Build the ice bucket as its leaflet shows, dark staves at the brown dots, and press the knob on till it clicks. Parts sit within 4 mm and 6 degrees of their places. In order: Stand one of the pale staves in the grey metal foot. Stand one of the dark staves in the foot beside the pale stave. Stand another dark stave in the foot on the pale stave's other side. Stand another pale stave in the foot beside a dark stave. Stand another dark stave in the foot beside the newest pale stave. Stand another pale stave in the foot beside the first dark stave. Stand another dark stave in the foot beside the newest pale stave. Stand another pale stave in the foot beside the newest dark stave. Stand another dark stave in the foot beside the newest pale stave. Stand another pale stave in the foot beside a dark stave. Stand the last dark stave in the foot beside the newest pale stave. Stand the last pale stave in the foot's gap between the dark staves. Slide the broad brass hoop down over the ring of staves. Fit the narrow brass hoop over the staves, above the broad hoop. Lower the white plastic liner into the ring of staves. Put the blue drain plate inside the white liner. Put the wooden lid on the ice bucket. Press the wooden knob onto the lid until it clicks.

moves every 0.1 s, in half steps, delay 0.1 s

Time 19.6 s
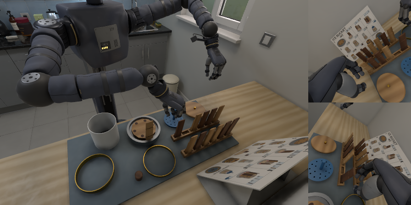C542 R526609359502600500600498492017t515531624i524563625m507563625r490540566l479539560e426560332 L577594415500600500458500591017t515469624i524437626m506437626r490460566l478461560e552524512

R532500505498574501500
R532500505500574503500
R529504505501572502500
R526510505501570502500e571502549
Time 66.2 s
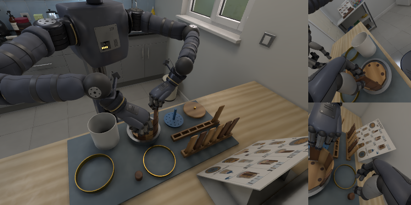C542 R492604333500600500600500492018t515531625i524563626m507563625r490540566l479539560e387556327 L508615376497600499587503550003t515463624i524446626m506445625r490458556l478459551e554558461

hold
L500508500501500502500
L500518500
L500526500
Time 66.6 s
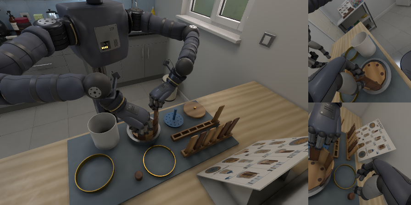C542 R492604333500600500600500492018t515531625i524563626m507563625r490540566l479539560e388556327 L508616377496600499587504550003t515463624i524446626m506445625r490458556l478459551e554558461

L500526500
L500518500
Le500494497
hold
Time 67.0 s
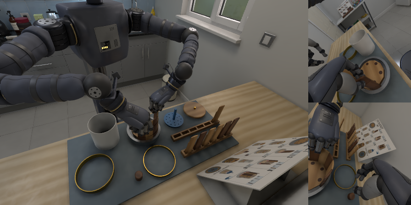C542 R492604333500600500600500492018t515531625i524563625m507563625r490540566l479539560e387556327 L508620376496600499587504550002t515463624i524446626m506445625r490458556l478459551e553561461

hold
Lt501493498i499504498m500502499r500499500l500499500
Lt500498500i500501500m500501500l500499500
Lt500501500i500499500m500499500r500501500l500501500
Lt500502500i500498500m500498500r500501500l500501500
Lt500503500i500497500m500497500
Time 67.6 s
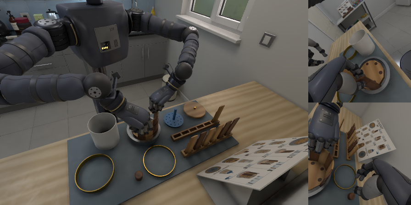C542 R492604333500600500600500492018t515531625i524563626m507563625r490540566l479539560e388556327 L508620376496600499587504550005t514465625i524445626m506444625r490458556l478459551e553560461

Lt500504500i500495500m500495500
Lt500505500i500492500m500495500r500501504l500500503
Lt501503500m500496500r500501503l501501503
Li500496500r500501507l501501506
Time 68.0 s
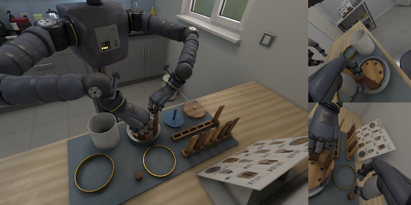C542 R492604333500600500600500492018t515531625i524563625m507563625r490540566l479539560e388556327 L508621376496600500587504550015t514469624i524439626m506438625r490459558l478459553e553560461

hold
L500496500l501501504
L500478500r500500502
L501460502r500500502
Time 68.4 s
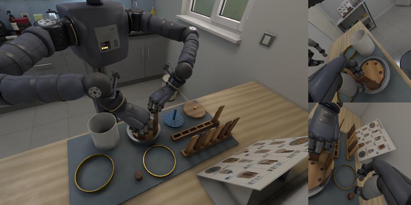C542 R492604333500600500600500492018t515531625i524563625m507563625r490540566l479539560e388556327 L508620376496600500587504550018t515470625i524436626m506437625r490460564l479461558e553560461

L514460502502496499500l500500501
R504500502500502500500 L532470503502488499500
R528504504500516500500 L564478504500478500500
R561508506500532500500 L592482505500470500500
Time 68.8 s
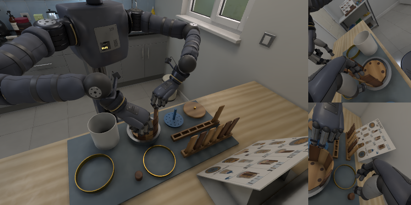C542 R492604333500600500599500490018t515531625i524563625m507563625r490540566l479539560e388556327 L513612377497600500583503555018t515470625i524436626m506437625r490460566l479461559e554556463

R594512511500550500500 L615484507500464500500e513484543
R618514515500562500500 L623484508499462498500
R627516518498570501500 L625486507500460497500
R629518516498572501500 L623488508502460499500
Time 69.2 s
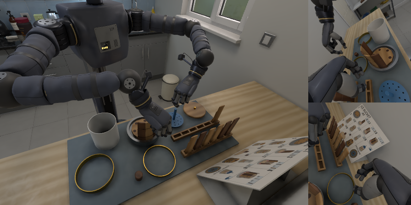C542 R513607335500600501588501453018t515531625i524563625m507563625r490540566l479539560e408558327 L538609378497600499566503575018t515470625i524436626m506437625r490460566l479461559e557553472

R628520515499572498500 L623488508502460499500e504486522
R625522514499568498500e659506584 L621490510500460497500
R605522512497554500500 L621490510500460497500
R580518512497538500500 L623490511500460497500
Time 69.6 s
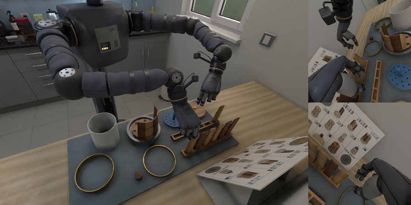C542 R540611338500600502554501416018t515531625i524563626m507563625r490540566l479539560e443561341 L565606380498600499540501592018t515470625i524436626m506437625r490460566l479461559e558551477

R543518507497520500500 L619492514500462497500
R517510502 L614490510500464497500
R502506496 L596494509502472499500
L573496506502484499500
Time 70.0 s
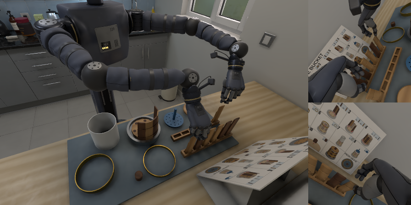C542 R549614340500600500543500410018t515531625i524563626m507563625r490540566l479539560e457562352 L591605383499600499513501599018t515470625i524436626m506437625r490460566l479461559e558551475

L545498503
L521500501
hold
L500498500
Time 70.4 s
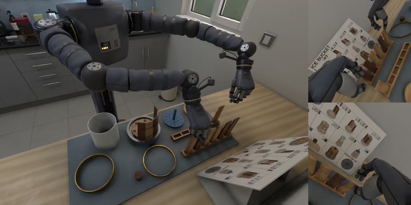C542 R549615339500600500543500410018t515531625i524563626m507563625r490540566l479539560e457562353 L599604384499600500509500600018t515470625i524436626m506437625r490460566l479461559e557552470

hold
hold
hold
L500500500500498500500
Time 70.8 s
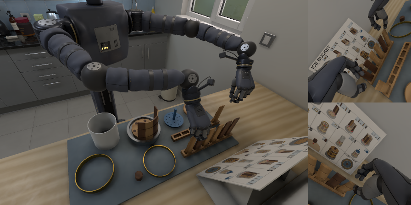C542 R549615339500600500543500410018t515531625i524563626m507563625r490540566l479539560e457562352 L599604384500600500509500600018t515470625i524436626m506437625r490460566l479461559e557552470

R498510501
R498526501
R498538501
R498538501
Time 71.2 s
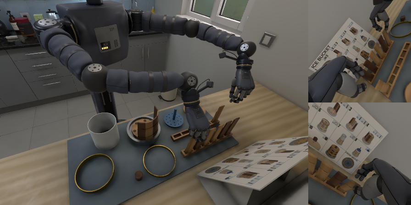C542 R549618339500600500543500410018t515531625i524563626m507563625r490540566l479539560e457563353 L599604384500600500508500600018t515470625i524436626m506437625r490460566l479461559e557552470

R498528501500498500500t500506500i500495500m500494500
hold
Rt500506500i500494500m500494500
R500500500t500505500i500494500m500494500
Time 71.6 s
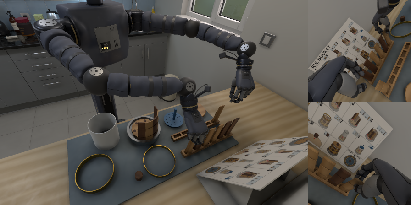C542 R548623339500600500544500410008t515535625i524559626m507558626r490540566l479539560e457567353 L599604383500600500508500600018t515470625i524436626m506437625r490460566l479461559e557552470

Rt500505500i500494500m500494500
R500500500t500501500m500499500
Rt501506498i499498499m499498499l500500499
Rt501511496i499497498m499497497r500500497l500500497
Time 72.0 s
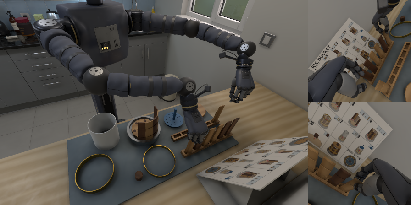C542 R548623339500600500544500410004t514536626i524555626m507555626r490540566l479539560e457567353 L599604384500600500508500600018t515470625i524436626m506437625r490460566l479461559e557552470

R500490500t502512496m499495497
R500468500i499495498m500494497r500500497
R497450500500494500500t501510497i499494498r500500497l501501498e495472486
R494446499500482500500l501501498e480468475
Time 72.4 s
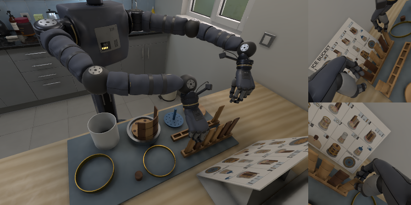C542 R549619339500600500544500410003t515538625i524556626m506556626r491540563l479539557e457565353 L599604383500600500508500600018t515470625i524436626m506437625r490460566l479461559e557552470

R483444498500464500500r500500497l501501498e460474458
R465436497500446500500r500500497l500500498e432474439
R442436494500434500500e409476429
R424444493502428499500r499501497l500500498e392480429
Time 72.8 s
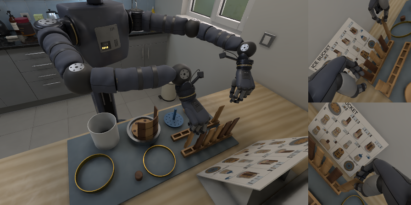C542 R544606339500600499570500428003t515538625i524555626m507555626r491540559l479540554e448559344 L599604384500600500508500600018t515470625i524436626m506437625r490460566l479461559e557552470

R411458493502426499500
R407472494502426499500
R404486496502426499500r500501499l500501499
R403492499502424499500
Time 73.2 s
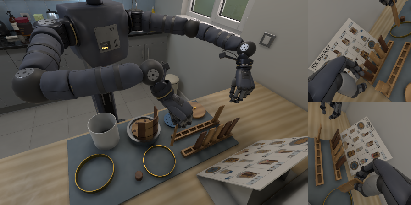C542 R525598338501600500597499475003t515538625i524555626m507555626r490541557l479540552e424557331 L599604383500600500508500600018t515470625i524436626m506437625r490460566l479461559e557552470

R404500504500424500500
R403508509500426500500r500501499l500501499
R405516515503426500500
R410522524503424500500e447516500
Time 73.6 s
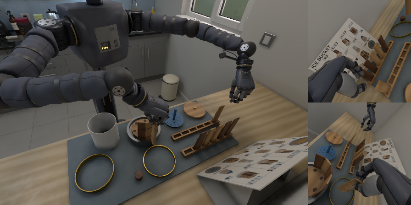C542 R504599339502600499596498529003t515538625i524555626m507555626r490542556l478542551e404559327 L599604383500600500508500600018t515470625i524436626m506437625r490460566l479461559e557552470

R418530531503426500500e461514502
R429536535503432500500
R441540538501444502500
R455542540501460502500
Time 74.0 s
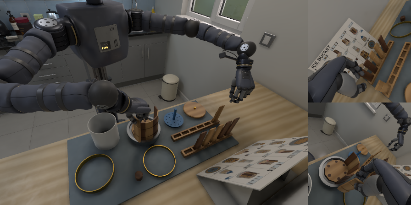C542 R487605346503600501568497573003t515538625i524555626m507555626r490542556l478542551e394563328 L599604383500600500508500600018t515470625i524436626m506437625r490460566l479461559e557552470

R469538532502478503500
R485524517501490502500
R496510505
R500504503501500502500
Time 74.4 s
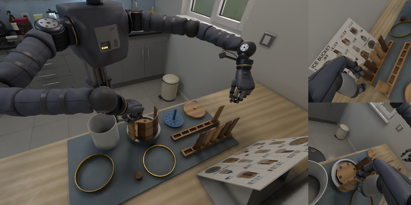C542 R482612351502600502557498582003t515538625i524555626m507555626r490542556l478542551e391567328 L599604384500600500508500600018t515470625i524436626m506437625r490460566l479461559e557552470

hold
hold
hold
R506504511500502500500
R512508521499502498500
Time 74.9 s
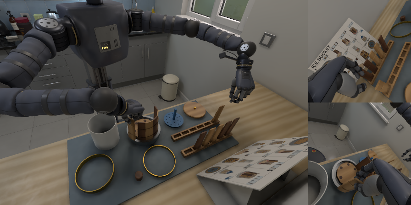C542 R482612351501600502557498582003t515538625i524555626m507555626r490542556l478542551e392567328 L599604383500600500508500600018t515470625i524436626m506437625r490460566l479461559e557552470

R514508525499502498500
R510506520
R506508511
R501510504
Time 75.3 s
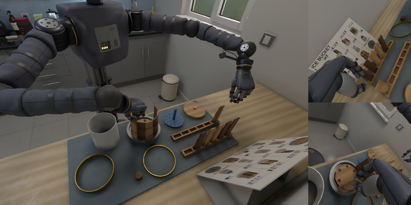C542 R484613355502600502558498581003t515538625i524555626m507555626r490542556l478542551e393568329 L599604383500600500508500600018t515470625i524436626m506437625r490460566l479461559e557552470

hold
R500502500
hold
hold
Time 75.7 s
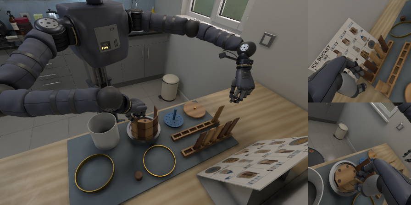C542 R484615356502600502558498581003t515538625i524555626m507555626r490542556l478542551e394569329 L599604383500600500508500600018t515470625i524436626m506437625r490460566l479461559e557552470

R498500501498502501500
R498504501496502501500
R498510501
R501516502
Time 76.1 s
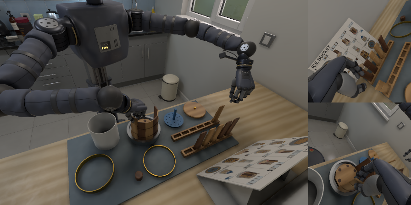C542 R484616356501600500559499581003t515538625i524555626m507555626r490542556l478542551e394569329 L599604383500600500508500600018t515470625i524436626m506437625r490460566l479461559e557552470

R500524500
R500526500
R500518500
hold
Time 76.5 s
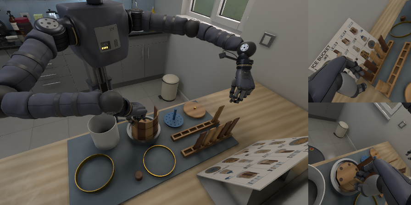C542 R484620356501600500559499581003t515538625i524555626m507555626r490542556l478542551e394571329 L599604383500600500508500600018t515470625i524436626m506437625r490460566l479461559e557552470

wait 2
Rt501508498i499496499m499496499r500501500
Rt500503499i500499499m500499499
Rt500499500i500501500m500501500r500499500
Rt500498500i500502500m500502500r500499500
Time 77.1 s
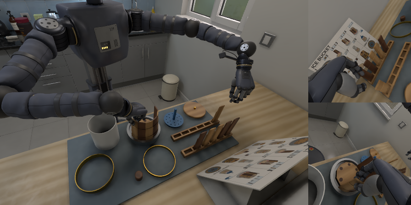C542 R485620356502600500559499581003t515537625i524555626m506556626r490543556l478542551e394571329 L599604384500600500508500600018t515470625i524436626m506437625r490460566l479461559e557552470

Rt500497500i500504500m500503500
Rt500496500i500505500m500504500
Rt500495500i500506500m500506500r500500503l500498504
Rr500499503l500499503
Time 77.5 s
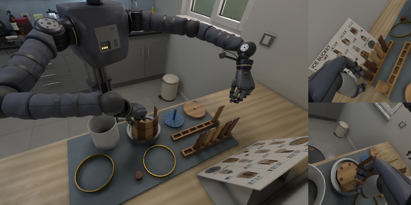C542 R484621356501600500559499581012t514533625i524560625m507560626r490542556l478542551e394571329 L599604383500600500508500600018t515470625i524436626m506437625r490460566l479461559e557552470

Rr500499507l501498506
Rl500500503
R500496500l500500503
R500478500r500500502l500500502e499484496
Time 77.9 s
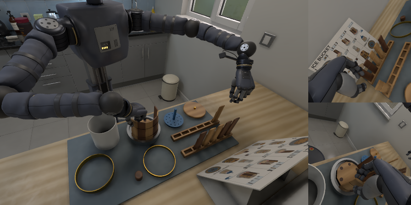C542 R484621356501600500559499581018t514530625i524563626m507563626r490541563l478540557e394571329 L599604383500600500508500600018t515470625i524436626m506437625r490460566l479461559e557552470

R500460500500502500500r500500502
R510460500500510500500
R523472497500522500500r500500502l500500501
R547480492500542500500
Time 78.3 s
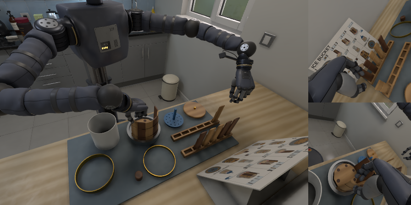C542 R486614356501600500563499578018t514530625i524563626m507563626r490541565l478540558e394568328 L599604384500600500508500600018t515470625i524436626m506437625r490460566l479461559e557552470

R567486489501558502500l501499501
R583490486500568500500
R590492486500572500500
R591490487499574498500
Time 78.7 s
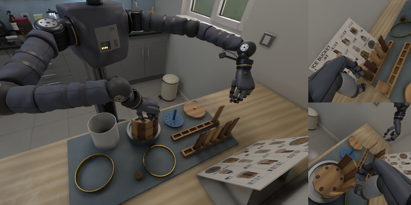C542 R501611353500600500590500543018t514530625i524563626m507563626r490540566l479539560e400566328 L599604383500600500508500600018t515470625i524436626m506437625r490460566l479461559e557552470

R591492487499576498500e575490508
R590496486499576498500e584490513
R590500486499574498500
R591502487499574498500
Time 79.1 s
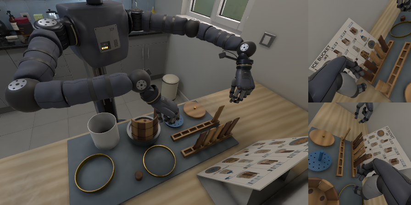C542 R520610350500600500599500489018t514530625i524563626m507564626r490540566l479539560e416564330 L599604383500600500508500600018t515470625i524436626m506437625r490460566l479461559e557552470

R591504487500576500500
R591506487498576501500
R591506487497574500500
R587508488497572500500e615490583
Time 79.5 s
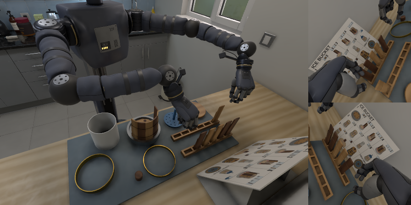C542 R540611347499600501579501439018t514530625i524563626m507564626r490540566l479539560e439565339 L599604383500600500508500600018t515470625i524436626m506437625r490460566l479461559e557552470

R581508490497566500500e609484595
R572510492497550500500
R558514493499532498500
R536512495499516498500
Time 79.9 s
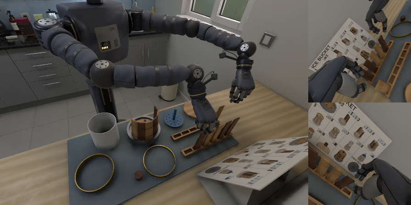C542 R557613345500600501547501412018t514530625i524563626m507564626r490540566l479539560e462563358 L599604384500600500508500600018t515470625i524436626m506437625r490460566l479461559e557552470

R515508496
R503504498
R499504498
hold
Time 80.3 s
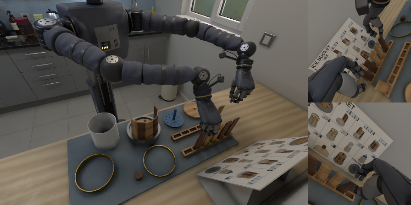C542 R560614345500600501543500410018t514530625i524563626m507564626r490540566l479539560e468562367 L599604383500600500508500600018t515470625i524436626m506437625r490460566l479461559e557552470

R500500500
R500502500
R498518501
R496536501
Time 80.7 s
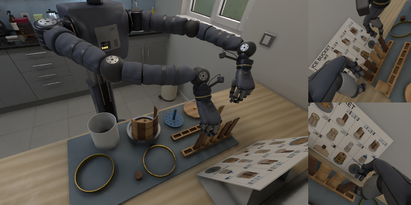C542 R560615345500600500543500410018t514530625i524563626m507564626r490540566l479539560e468562367 L599604384500600500508500600018t515470625i524436626m506437625r490460566l479461559e557552470

R494540499500498500500
R497534500t501506500i500495500m500495500
R497520500t501507500i500494500m500494500
R498508501i500494500m500494500
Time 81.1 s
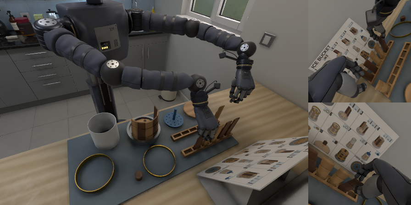C542 R559623345500600500544500410013t515533625i524561626m507561626r490540566l479539560e467566367 L599604383500600500508500600018t515470625i524436626m506437625r490460566l479461559e557552470

Rt500506500i500494500m500494500
Rt500506500i500494500m500494500
Rt500501499i499498499m500496499
Rt500507497i499497498m499497498r500500499
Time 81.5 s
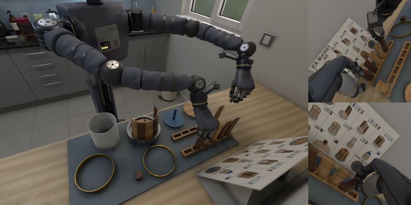C542 R559623345500600500544500410004t515537626i525555626m507555627r490540566l479539560e467567367 L599604384500600500508500600018t515470625i524436626m506437625r490460566l479461559e557552470

Rt501512496i498496498m499496497r500500497l500500498
R500496500t501512496
R500478500r500500497l501500497
R497460500i499494498r500500497
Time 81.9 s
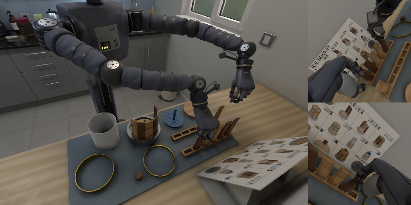C542 R559623345500600500544500410003t515538625i524556626m506555626r491540564l479539558e467567367 L599604383500600500508500600018t515470625i524436626m506437625r490460566l479461559e557552470

R492456499498492501500l501501497
R480460498498484501500r499500497
R455466491500472500500e440492420
R430474488502458499500r500500497l500500498e409494396
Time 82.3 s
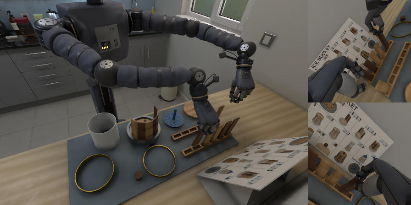C542 R557614344500600499551499414003t515538625i524556626m506556626r490540560l479540555e464564361 L599604384500600500508500600018t515470625i524436626m506437625r490460566l479461559e557552470

R405480485502446499500
R388482486500438500500i499495498r500501497l500500498
R379486488500434500500
R377490489503432500500
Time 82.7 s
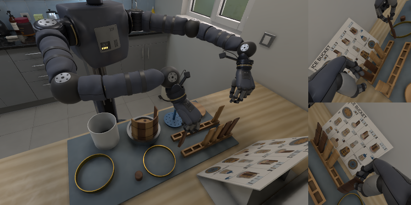C542 R536609341501600499581498442003t515538625i524556626m506556626r490541558l479540552e440564339 L599604383500600500508500600018t515470625i524436626m506437625r490460566l479461559e557552470

R379494490503432500500t501509497r499501499l500501499
R381494493500432500500e363486467
R380496499500432500500e371486481
R378498503503432500500r500502499l500501499
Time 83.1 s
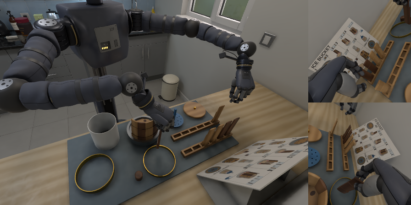C542 R513608340502600499598498482003t515538625i524556626m506555626r490541557l478541551e409563328 L599604383500600500508500600018t515470625i524436626m506437625r490460566l479461559e557552470

R381502516503432500500
R389502530503436500500
R402504550503452500500
R419506568503472500500
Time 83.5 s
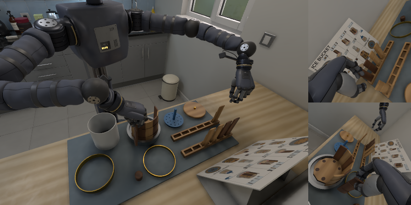C542 R485608344503600500594498535003t515538624i524556626m506555626r490543556l478542551e385562328 L599604383500600500508500600018t515470625i524436626m506437625r490460566l479461559e557552470

R442510573501488502500
R466516564501496502500
R485516542
R498512520e502496499
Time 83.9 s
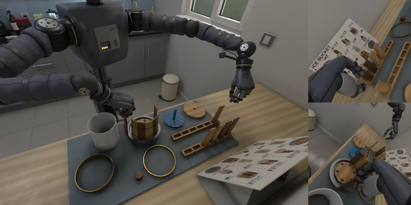C542 R474611359502600501590497543003t515538624i524556626m506555626r490543556l478542551e374562331 L599604384500600500508500600018t515470625i524436626m506437625r490460566l479461559e557552470

R502506506
R501502502
hold
hold
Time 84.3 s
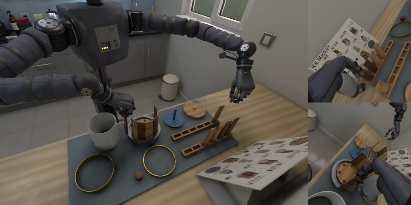C542 R474612360502600501590498543003t515538624i524556626m506555626r490543556l478542551e375562331 L599604383500600500508500600018t515470625i524436626m506437625r490460566l479461559e557552470

R511504504502498499500
R522510508
R523512510502498499500
R519510511
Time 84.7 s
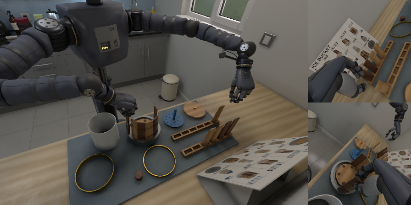C542 R477613361503600502590497543003t515538624i524556626m506555626r490543556l478542551e377563330 L599604383500600500508500600018t515470625i524436626m506437625r490460566l479461559e557552470

R509508505
R502508503
hold
R500502500
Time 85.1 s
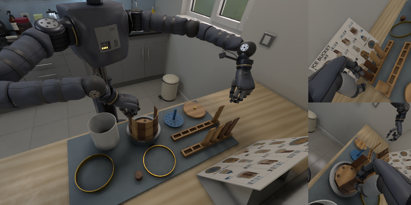C542 R479615362503600502590496544003t515538624i524556626m506555626r490543556l478542551e380564330 L599604384500600500508500600018t515470625i524436626m506437625r490460566l479461559e557552470

hold
R500500500500498500500
hold
hold
